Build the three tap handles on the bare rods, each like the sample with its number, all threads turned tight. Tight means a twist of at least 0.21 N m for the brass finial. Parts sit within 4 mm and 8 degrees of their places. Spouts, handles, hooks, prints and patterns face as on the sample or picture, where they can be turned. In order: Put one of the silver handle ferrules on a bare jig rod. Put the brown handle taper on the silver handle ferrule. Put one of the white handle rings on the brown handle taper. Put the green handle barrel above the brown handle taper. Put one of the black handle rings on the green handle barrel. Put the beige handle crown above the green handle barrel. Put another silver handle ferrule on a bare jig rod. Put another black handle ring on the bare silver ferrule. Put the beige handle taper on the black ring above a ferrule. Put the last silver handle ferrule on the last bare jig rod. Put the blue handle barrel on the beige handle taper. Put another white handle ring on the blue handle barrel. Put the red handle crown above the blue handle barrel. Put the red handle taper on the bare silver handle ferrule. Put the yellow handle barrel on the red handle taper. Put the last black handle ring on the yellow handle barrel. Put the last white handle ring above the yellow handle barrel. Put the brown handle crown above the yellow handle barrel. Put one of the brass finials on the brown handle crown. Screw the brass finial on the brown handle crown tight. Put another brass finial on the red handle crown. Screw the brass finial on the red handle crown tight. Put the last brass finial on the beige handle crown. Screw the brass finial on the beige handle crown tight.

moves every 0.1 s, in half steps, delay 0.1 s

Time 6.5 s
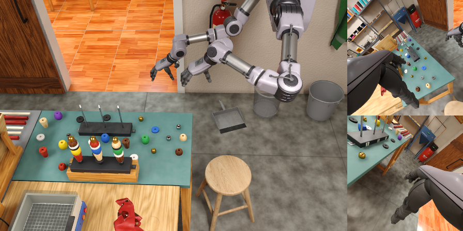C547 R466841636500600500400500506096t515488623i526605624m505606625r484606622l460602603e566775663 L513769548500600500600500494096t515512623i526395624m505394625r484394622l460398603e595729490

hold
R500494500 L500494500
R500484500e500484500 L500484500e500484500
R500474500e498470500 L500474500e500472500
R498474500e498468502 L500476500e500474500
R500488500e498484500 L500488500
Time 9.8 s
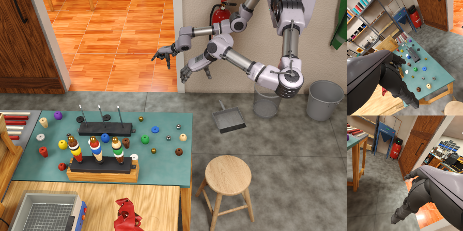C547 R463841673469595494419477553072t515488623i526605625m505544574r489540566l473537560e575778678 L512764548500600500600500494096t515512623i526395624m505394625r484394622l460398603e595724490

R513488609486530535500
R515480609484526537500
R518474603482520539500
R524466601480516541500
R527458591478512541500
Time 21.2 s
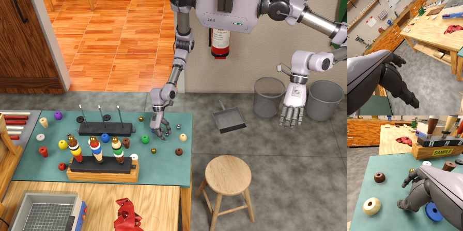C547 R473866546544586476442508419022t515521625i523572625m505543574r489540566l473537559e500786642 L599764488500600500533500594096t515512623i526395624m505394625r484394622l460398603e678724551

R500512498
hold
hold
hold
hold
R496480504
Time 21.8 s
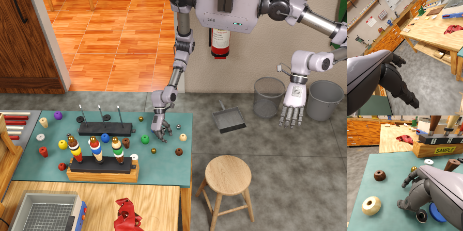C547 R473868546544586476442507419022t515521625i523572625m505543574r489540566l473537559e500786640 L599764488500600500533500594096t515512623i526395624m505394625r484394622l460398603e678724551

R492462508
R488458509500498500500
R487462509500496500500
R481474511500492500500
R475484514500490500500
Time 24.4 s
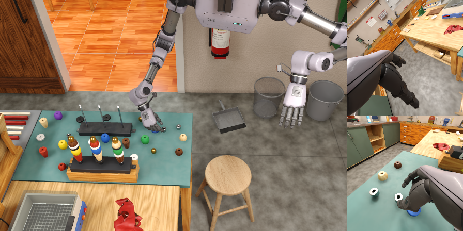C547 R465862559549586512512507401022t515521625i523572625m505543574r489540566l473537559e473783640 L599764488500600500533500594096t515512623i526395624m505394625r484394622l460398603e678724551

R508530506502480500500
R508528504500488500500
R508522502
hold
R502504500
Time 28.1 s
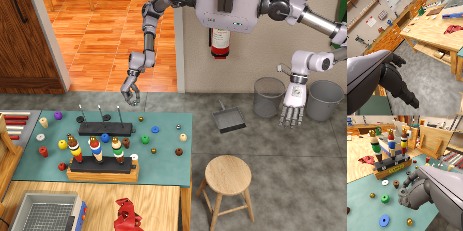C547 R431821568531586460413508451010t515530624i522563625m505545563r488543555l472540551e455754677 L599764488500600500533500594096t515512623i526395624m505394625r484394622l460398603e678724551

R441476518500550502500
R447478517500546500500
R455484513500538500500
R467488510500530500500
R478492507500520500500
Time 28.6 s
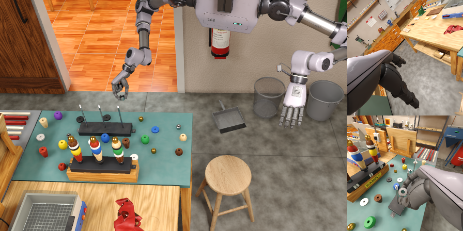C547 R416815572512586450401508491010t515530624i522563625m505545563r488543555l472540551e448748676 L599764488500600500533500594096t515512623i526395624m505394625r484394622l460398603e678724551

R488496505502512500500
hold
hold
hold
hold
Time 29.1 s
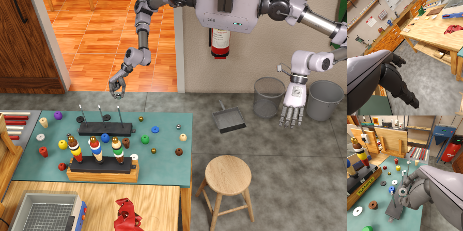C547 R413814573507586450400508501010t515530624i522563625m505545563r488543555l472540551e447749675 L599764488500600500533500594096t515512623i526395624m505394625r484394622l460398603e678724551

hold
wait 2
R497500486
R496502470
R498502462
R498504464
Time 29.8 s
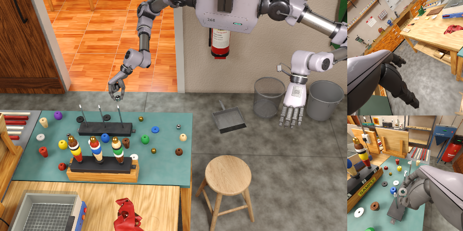C547 R413814569507586450400508501010t515530624i522563625m505545563r488543555l472540551e450754673 L599764488500600500533500594096t515512623i526395624m505394625r484394622l460398603e678724551

R496504470498500502500
R499504478
R500504492
R500506498
R498510500
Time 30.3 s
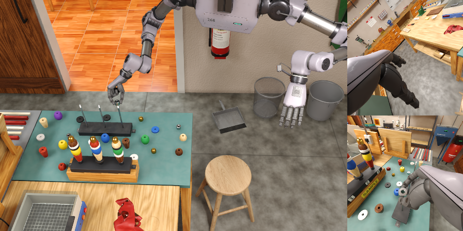C547 R412815563506586449400508501010t515530624i522563625m505545563r488543555l472540551e457764666 L599764488500600500533500594096t515512623i526395624m505394625r484394622l460398603e678724551

R500514500
R500524500
R500538500
R500554500
R500566500
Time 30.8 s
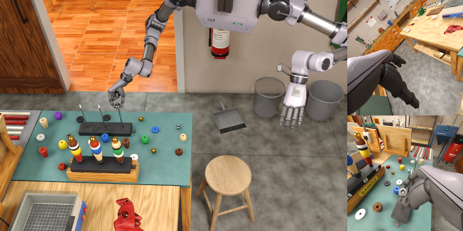C547 R412823563506586449400508501010t515530624i522563625m505545563r488543555l472540551e461768664 L599764488500600500533500594096t515512623i526395624m505394625r484394622l460398603e678724551

R500570500
R500572500
R498570500
R498570500
R500568500
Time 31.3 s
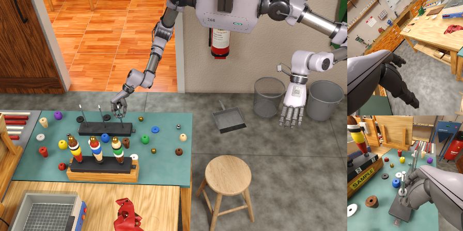C547 R412842563506586449400508501010t515530624i522563625m505545563r488543555l472540551e471777657 L599764488500600500533500594096t515512623i526395624m505394625r484394622l460398603e678724551

R500570500
R498562500
R498552500
R498538500
R500524500
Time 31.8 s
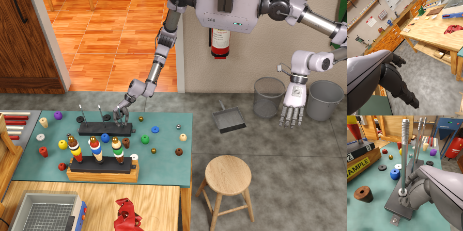C547 R412859563506586449400508501010t515529624i522563625m505545563r488543555l472540551e476781648 L599764488500600500533500594096t515512623i526395624m505394625r484394622l460398603e678724551

R500510500
hold
hold
hold
R499494522t501507498i499493498
R505486544t501500500i500499500
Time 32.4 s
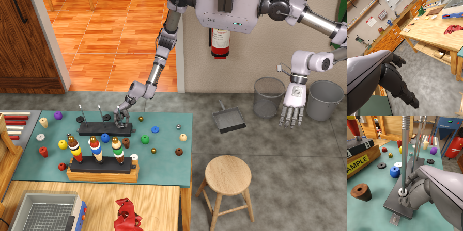C547 R412861563506586449400508501010t515529624i522563625m505545563r488543555l472540551e476782646 L599764488500600500533500594096t515512623i526395624m505394625r484394622l460398603e678724551

R517484557502506500500t499500500i500500499
R533484548500514500500t499496501i500503501
R550488529500524500500t499494501i500507501m500499505r500498504l500499504
R559490517500532500500t500491500i501509500m500498507r500497506l501498505
R557492489498534500500t500489500i501510500m500499508r500498508l501498506
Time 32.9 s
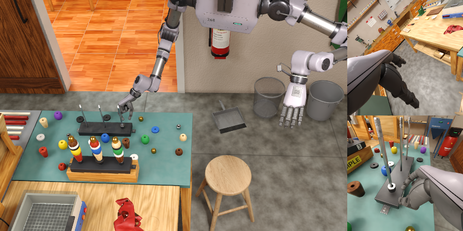C547 R418857574501586449401507512012t515528624i522565626m505545563r488543556l472540552e481779658 L599764488500600500533500594096t515512623i526395624m505394625r484394622l460398603e678724551

R552492463500534502500t500490500i501510500m500499507l500499504
R540490435500534502500t500493500r500500505l500500503
R529490420500536500500m500500503l500500502
R511486411500536500500
R497482408500534500500
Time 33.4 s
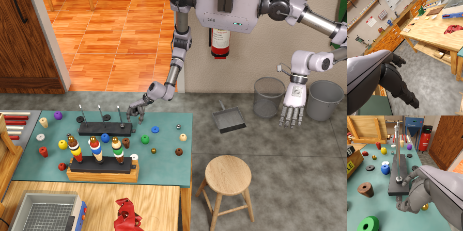C547 R430854563483586452410507543029t515516624i523577626m505543573r489540565l473538558e498786642 L599764488500600500533500594096t515512623i526395624m505394625r484394622l460398603e678724551

R485482419502528500500
R482486433502524500500
R483490457500516500500
R488492473500510500500
R495496490
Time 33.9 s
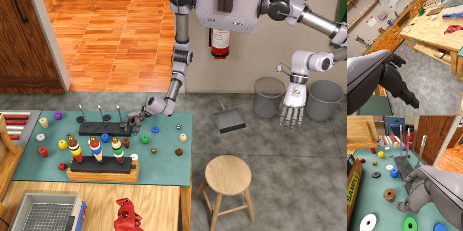C547 R427850543472586457424507564030t515515624i523577626m505544574r489540566l473538559e497788616 L599764487500600500533500594096t515512623i526395624m505394625r484394622l460398603e678724551

hold
hold
hold
hold
R487516489
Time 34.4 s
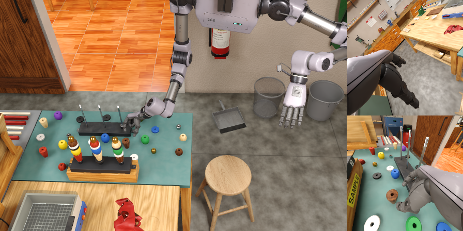C547 R426850542471586458425506566030t515515624i523577626m505544574r489540566l473538559e496787614 L599764488500600500533500594096t515512623i526395624m505394625r484394622l460398603e678724551

R477534477
R472540472
R479542477
R487536485
R496524494
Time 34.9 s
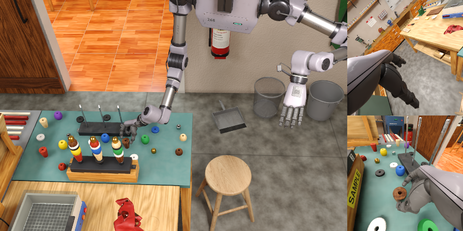C547 R421859536471586458425506566030t515515624i523577626m505544574r489540566l473538559e490786605 L599764488500600500533500594096t515512623i526395624m505394625r484394622l460398603e678724551

R500512500502500500500
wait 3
R500500500
hold
hold
Rt500505500i500496500
Rt500506500i499495500
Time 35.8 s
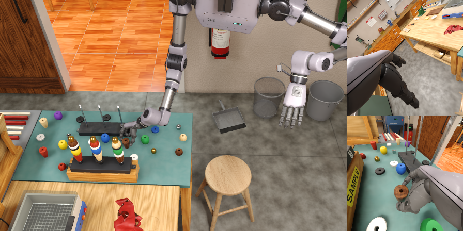C547 R421861536471586459425506566030t515515624i523577626m505544574r489540566l473538559e489785603 L599764488500600500533500594096t515512623i526395624m505394625r484394622l460398603e678724551

Rt500506500i499495500
Rt500505500i499495500
Rt500504500i499495500
Rt500501500i500498500
Rt501505499i500494499m500500499r500500499
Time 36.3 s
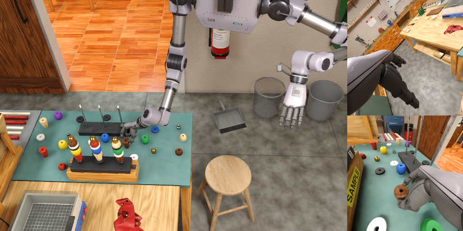C547 R421861536471586459425506566021t515521625i523571626m505544574r489540566l473538559e489785603 L599764488500600500533500594096t515512623i526395624m505394625r484394622l460398603e678724551

Rt501510498i499490497m500500497r500500497l500500498
Rt501513497i499488496
Rm500500497r500500497l500500497
R500488500t502514497i499487497m500500497r500500497
R500466500t503514497i499486497m500500497l500500498
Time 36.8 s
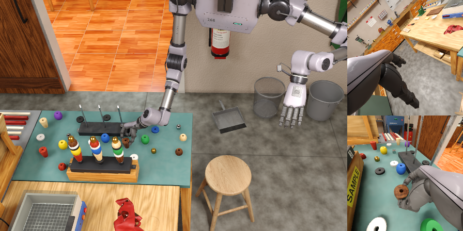C547 R421861536471586459425506566019t514523624i523570625m505544570r489540563l473538557e489785603 L599764488500600500533500594096t515512623i526395624m505394625r484394622l460398603e678724551

R502440502500502500500m500500497r500500497l500500498
R506418506500506500500t503514497m500500497r500501497l500500498
R511404513498510500500t503515497m500500497l500501498
R513404521498510500500m500500497r500501497l500501498
R516406533500508500500
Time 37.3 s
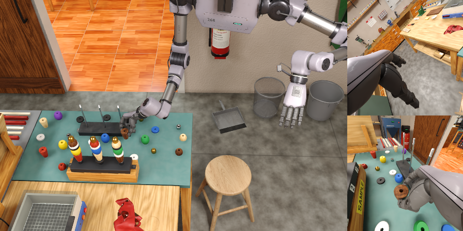C547 R422841538469586460428507569019t514523624i523570625m505544566r488541558l473538554e493787609 L599764488500600500533500594096t515512623i526395624m505394625r484394622l460398603e678724551

R517416545500506498500i499485496m500501498r500501498l500501498
R513422557500502498500
R502428566500498500500
R492434573500494500500
R483440577500492500500
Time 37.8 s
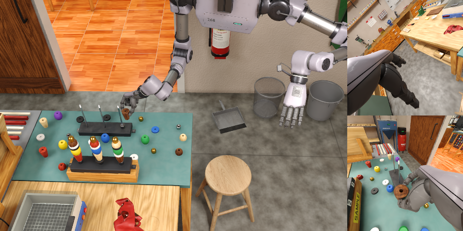C547 R425819553469586460429508570019t514523624i523570625m505545563r488542556l472539551e497788622 L599764487500600500533500594096t515512623i526395624m505394625r484394622l460398603e678724551

R480450571500492500500
R479460559500492500500
R485470543500494500500
R488480529500496500500
R493490516
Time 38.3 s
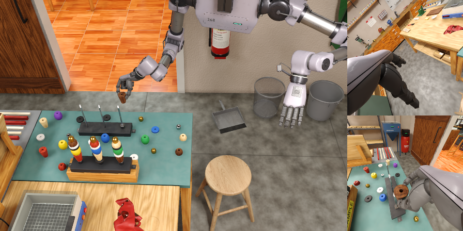C547 R420807569473586457425508565019t514523624i523570625m505545563r488542556l472539551e486785644 L599764488500600500533500594096t515512623i526395624m505394625r484394622l460398603e678724551

hold
hold
hold
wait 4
R491500490
R481500481
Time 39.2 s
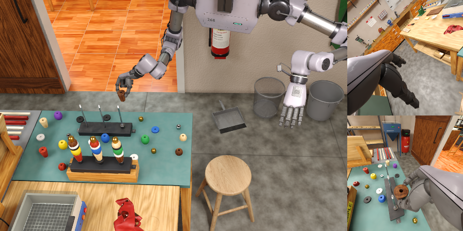C547 R420807570473586457424508565019t514523624i523570625m505545563r488542556l472539551e484783647 L599764488500600500533500594096t515512623i526395624m505394625r484394622l460398603e678724551

R475500477
R475502477
R481502481
R487502489500498500500
R496504494
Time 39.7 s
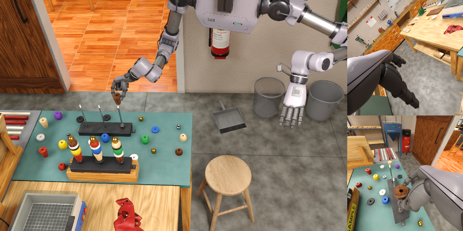C547 R414807564473586457424508565019t514523624i523570625m505545563r488542556l472539551e478784641 L599764487500600500533500594096t515512623i526395624m505394625r484394622l460398603e678724551

R498506498
R500510500
R500516502
R502528500
R502542500
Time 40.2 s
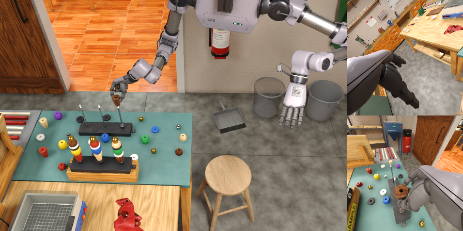C547 R413810564473586457424508564019t514523624i523570625m505545563r488542556l472539551e478784641 L599764488500600500533500594096t515512623i526395624m505394625r484394622l460398603e678724551

R500558500
R500570500t504515497m500500499r500501500l500501499
R500572500
R500574500
R500574500
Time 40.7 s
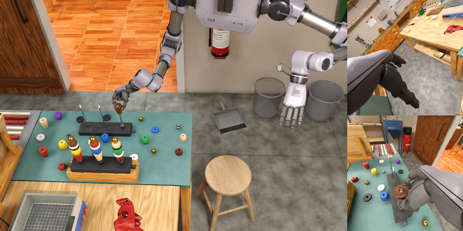C547 R413826564473586457424508564019t515523624i523570625m505545563r488543556l472540551e483785641 L599764488500600500533500594096t515512623i526395624m505394625r484394622l460398603e678724551

R500574500
R500566500
R500558500
R500542500
R500526500
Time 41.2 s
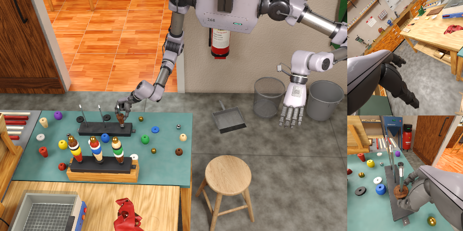C547 R413845564473586457424508564020t515523624i523570625m505545562r488543556l472540550e486786637 L599764488500600500533500594096t515512623i526395624m505394625r484394622l460398603e678724551

R500512500
hold
hold
R515492517t502511498i499489498
R532486530t501504499i500496499
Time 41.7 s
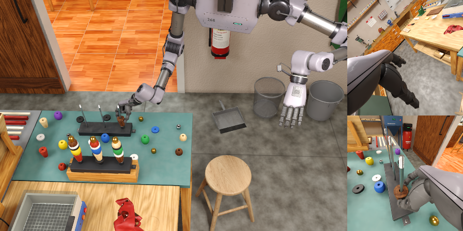C547 R413848564473586457424508564020t515523624i523570625m505545562r488543556l472540550e486786636 L599764488500600500533500594096t515512623i526395624m505394625r484394622l460398603e678724551

R548492529500494498500t499499500i500501500
R557494511498486500500t499493501m500500501
R567502488500478502500t499491501i501509501m500499505r500498504l500499504
R574510466502472502500t500490500i501509500m500498507r500497507l500499505
R563512442500470500500t500489500i501511500m500499509l500499505
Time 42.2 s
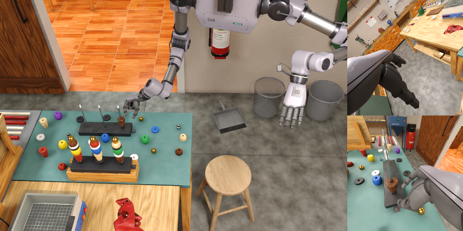C547 R426846568477586455418508557020t515522624i523571625m505544564r488543557l472540551e496785644 L599764488500600500533500594096t515512623i526395624m505394625r484394622l460398603e678724551

R544510427500472500500r500499506l500499504
R517512415500474502500m500501504l500499504
R500520406500474502500m500500502r500500503l500499503
R486526403500472502500l500499502
R480530405500472500500m500500501
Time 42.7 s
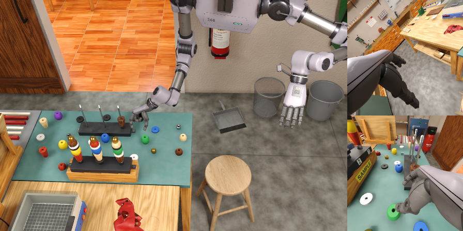C547 R436850547488586451406506534036t515512624i524581625m505543573r489540565l473538558e502787632 L599764488500600500533500594096t515512623i526395624m505394625r484394622l460398603e678724551

R477528417500474500500
R480522433500478500500
R485518455500486500500
R490512473500492500500
hold
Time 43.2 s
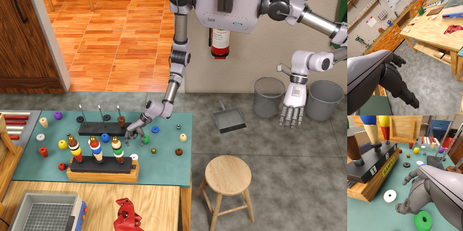C547 R432857526498586450401506513036t515511624i524581625m505543574r489540566l473538559e494787615 L599764487500600500533500594096t515512623i526395624m505394625r484394622l460398603e678724551

R498500498
hold
R500500500
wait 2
R499516482
R496532466
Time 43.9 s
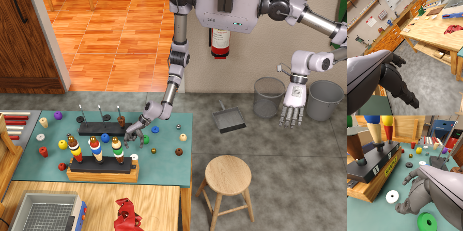C547 R432858524499586450401506512036t515511624i524581625m505543574r489540566l473538559e493787613 L599764488500600500533500594096t515512623i526395624m505394625r484394622l460398603e678724551

R494540460
R494544470500500502500
R497536482
R499524490
R500512498
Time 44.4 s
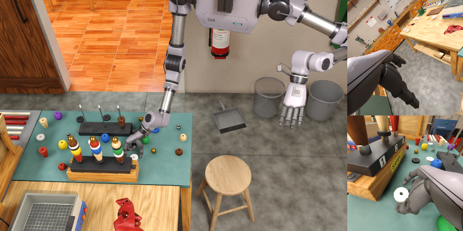C547 R431868516498586450401505512036t515511624i524581625m505543574r489540566l473538559e487784600 L599764487500600500533500594096t515512623i526395624m505394625r484394622l460398603e678724551

hold
hold
R500502500t499501500
R500502500500500500500
hold
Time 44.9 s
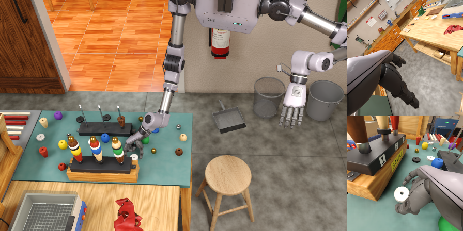C547 R430869516499586449401505511037t516510624i524581625m505543574r489540566l473538559e486783598 L599764488500600500533500594096t515512623i526395624m505394625r484394622l460398603e678724551

Rt499501500
Rt499502500
Ri500498500
Rt500505500i500495500
hold
Ri500495500
Ri500495500
Rt499504500
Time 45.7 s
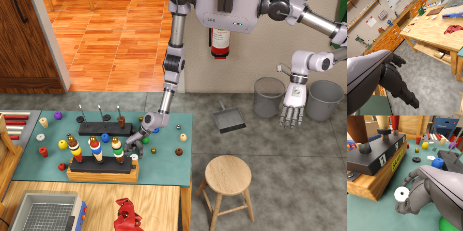C547 R430869516499586449401505511034t516512624i523577625m505543574r489540566l473538559e486783598 L599764488500600500533500594096t515512623i526395624m505394625r484394622l460398603e678724551

Rt499504500i499495500
Rt499505500i499495500
hold
Rt499506500i499495500
Ri499495500
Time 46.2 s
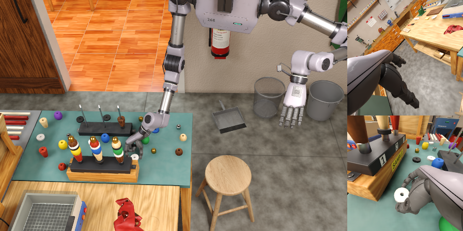C547 R430869516499586449401505511029t516513624i523571626m505543574r489540566l473538559e486783598 L599764487500600500533500594096t515512623i526395624m505394625r484394622l460398603e678724551

hold
Ri500497499
Rt500510499i499492498m500500498r500500498l500500499
Rt500516498i499487496m500500497r500500497l500500497
Rt500517498i499487496m500500497
R500498504i499487496m500500497r500500497
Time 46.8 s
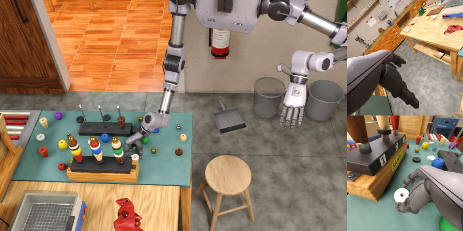C547 R431869516499586449401506511027t516514624i522567625m505544572r489540564l473538558e486783598 L599764488500600500533500594096t515512623i526395624m505394625r484394622l460398603e678724551

R500480504t500517498m500500497r500500497l500500498
R498456506t501515498i499489497m500500497l500500498
R495434516500496500500t503510499i500493499m500500497r500500497l500500498
R492418531500494500500t503509499i499494499m500500497l500501498
R489410543500492500500m500500497r500501498l500501498
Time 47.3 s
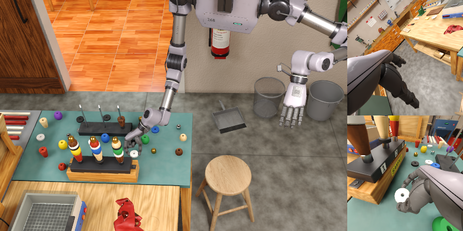C547 R430861518499586449401505510026t514515624i522567625m505544568r489540560l473538555e490786605 L599764487500600500533500594096t515512623i526395624m505394625r484394622l460398603e678724551

R487412545500490500500t502510499i499490497m500500497r500501498
R485410549500490500500t502511499i499489497m500501498l500501498
R483412551500490500500t502513498i499487496m500501498r500501498
R483416553t502514498i499486496
R483418555t502516498i499485496r500501499l500501499
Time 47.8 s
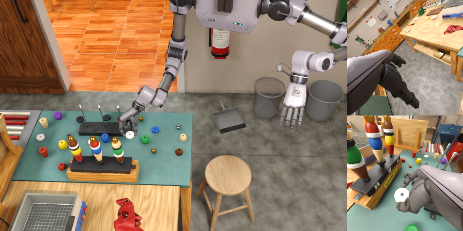C547 R426836531504586450400506502026t515515624i522568626m505544564r488541557l472539552e489787626 L599764488500600500533500594096t515512623i526395624m505394625r484394622l460398603e678724551

R481422559500504500500r500501499
R478424565500508500500
R476434572500514500500
R475446580500520500500
R475470584500516500500
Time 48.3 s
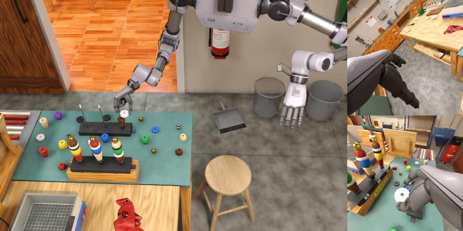C547 R421815548501586449400506507026t515516624i522568626m505545563r488543556l472540551e478783646 L599764488500600500533500594096t515512623i526395624m505394625r484394622l460398603e678724551

R473490588500508500500
R477506578500500500500t503513498i499487496
R484516563500496498500t503508499i499492498
R490516541500494498500t503507499i499493498r500500501l500500501
R494512526m500500501
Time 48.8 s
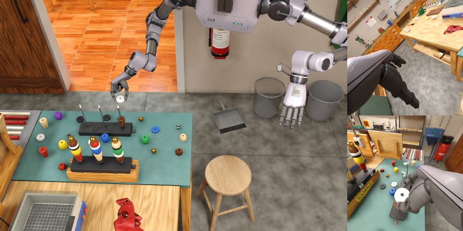C547 R415813569499586449401506513026t515515624i522568626m505545563r488543556l472540551e460764670 L599764488500600500533500594096t515512623i526395624m505394625r484394622l460398603e678724551

R497506512500498500500t501508499
Rm500500502r500499501
hold
hold
hold
